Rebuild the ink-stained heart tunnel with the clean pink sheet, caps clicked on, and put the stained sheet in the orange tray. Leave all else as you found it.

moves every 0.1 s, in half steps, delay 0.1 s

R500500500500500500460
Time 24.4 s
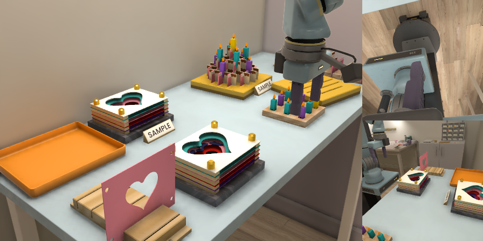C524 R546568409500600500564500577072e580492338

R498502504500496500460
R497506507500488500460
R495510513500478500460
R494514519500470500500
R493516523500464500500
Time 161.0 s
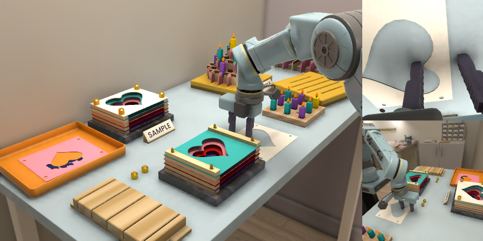C524 R536613473500600500424500566039e562535399

R497500501
R497500501
R499496502
R500478500499500497500
R499456497496500494490
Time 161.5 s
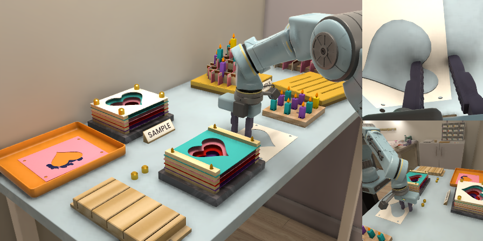C524 R536613473500600500424500566029e562535399

R495428491492500493500
R490410483491500490500
R478408469491500490500
R465412458491500490500
R454432444494500493500
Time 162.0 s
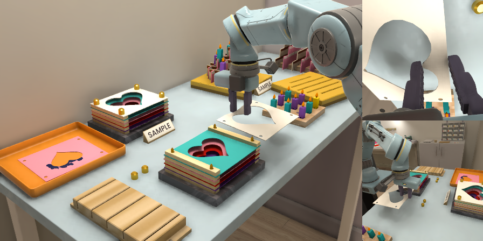C524 R533591468508599493425510565029e558532395

R440452430495500496500
R434476423497500497500
R432492423e467470448
R429498419e467472448
R433504425e474478453
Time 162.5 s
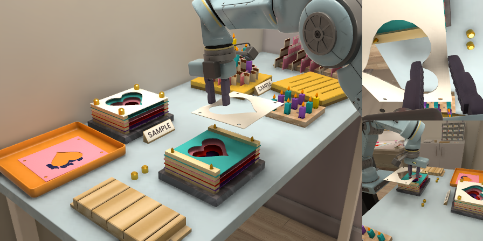C524 R515582448511599490425515565029e550523381

R445524439e478486465
R462542456
R481544477
R494532493
R500516500
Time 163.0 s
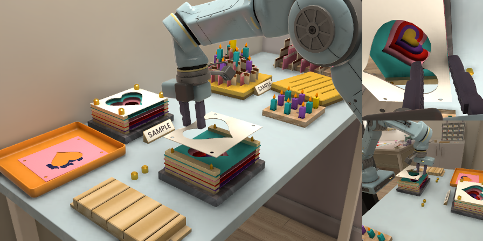C524 R505590436511599490425515565029e546522376

hold
hold
R499510502497500497500
R500518500495500496500
R500516500
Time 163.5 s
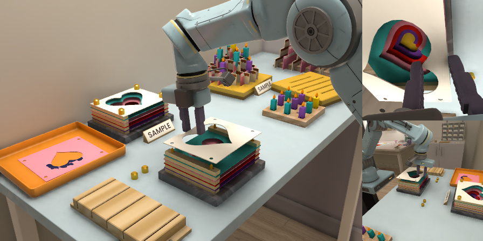C524 R505593436513599489425517565029e545523377

R502508501
R500508500
R500510500
R500508500
R500508500
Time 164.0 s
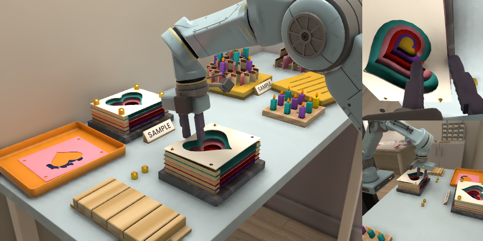C524 R505596436513598488426517564029e545524378

R500506500
hold
hold
hold
R501500498500500500510
R501500498500500500507
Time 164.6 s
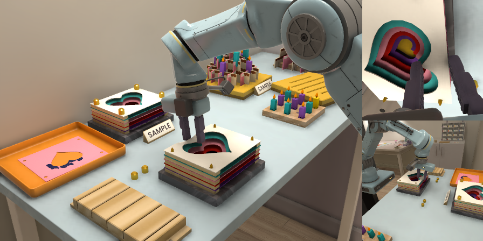C524 R505597436513598488426517564029e545524378

R503498499
R503494499
R501476498
R492458499500500500488
R457460493505500504500
